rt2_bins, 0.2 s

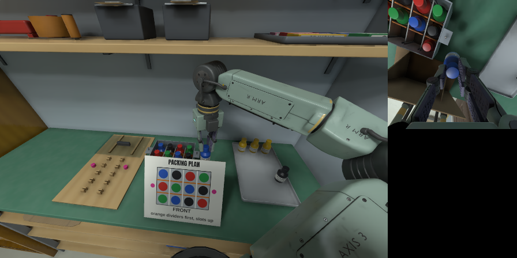R 606 5 181, 0 -1 -100, 39 -92 1, 22. Base. Camera 242 10 526, 80 9 -60, 11 -99 0

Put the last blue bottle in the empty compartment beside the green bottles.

0 126 165 128 128 128 123 220 128 128 128
